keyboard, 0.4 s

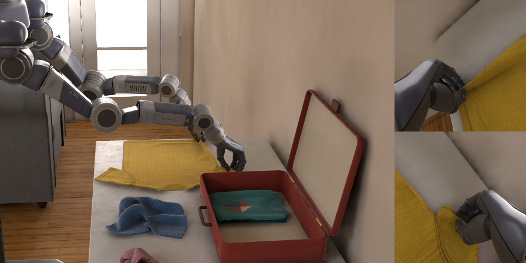R 121 845 1900, 0 100 0, 87 0 49, 0, tips 17 48 118, 21 61 123, 4 61 123, -12 63 122, -27 65 109. L 24 845 2169, 0 100 0, -99 0 -12, 0, tips 16 -45 119, 20 -59 123, 4 -60 122, -13 -62 122, -28 -63 109. Base. Camera 858, 1 35 94, 100 -2 0

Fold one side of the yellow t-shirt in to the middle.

R> a3 s1 thumb 0 1 1 index 0 -3 1 middle 0 -2 0 ring 0 -4 0 little -1 -4 0 L> a2 s1 thumb 0 -2 1 index 0 3 1 middle 0 3 1 ring 0 2 0 little 0 3 0
